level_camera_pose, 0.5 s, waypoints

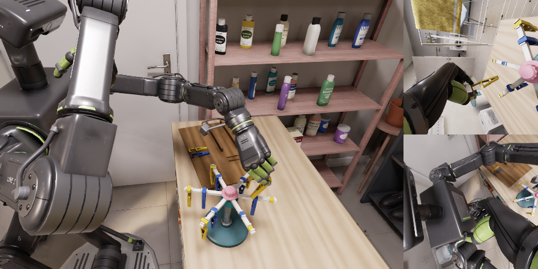R -275 233 523, -82 57 -1, 41 60 69, 49, tips 15 15 124, 21 79 125, 4 79 125, -12 80 122, -27 82 110. L 179 482 476, 64 77 -8, 12 1 99, 7, tips 15 -32 124, 15 -62 125, 7 -45 63, -10 -43 56, -22 -42 51. Base. Camera 759, 1 59 81, 100 -2 0
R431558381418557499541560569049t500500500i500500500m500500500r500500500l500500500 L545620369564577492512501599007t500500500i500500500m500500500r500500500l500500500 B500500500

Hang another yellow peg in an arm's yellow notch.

R431558381418557499541560569050 L552642368577562489515500599000t501492498i501508497m500500499
